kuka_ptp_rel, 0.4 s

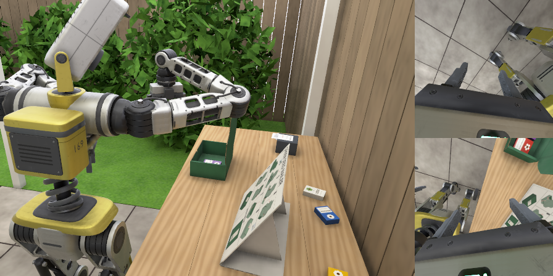R joints 99 61 -68 131 113 -109 44, 298 -221 352, 0 -1 -100, 51 -86 1, 110. L joints 95 25 -116 135 76 -70 41, 249 76 132, 0 0 -100, -94 -34 0, 70. Torso joints 455. Base. Camera -774 -546 749, 91 14 -39, 18 -98 5

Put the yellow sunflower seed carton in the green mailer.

R: PTP_REL {A1 0.03, A2 0.02, A3 0.02, A4 0.05, A5 0.05, A6 0.00, A7 0.04}
L: PTP_REL {A1 0.01, A2 -0.01, A3 0.01, A4 0.05, A5 -0.02, A6 -0.02, A7 0.07}
SET_base({forward -11.3, left 0.0, turn_left 0.01})
